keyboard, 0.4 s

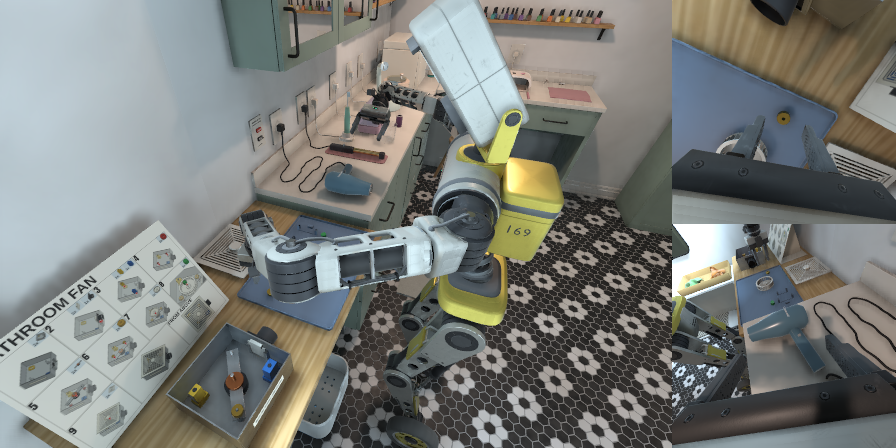R 117 532 1193, -44 57 -69, -85 0 53, 110. L -197 691 572, 0 100 0, -98 0 19, 52. Base. Camera 773, 0 64 76, 100 0 0

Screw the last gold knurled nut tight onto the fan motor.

L> d1 f28 w9 q3
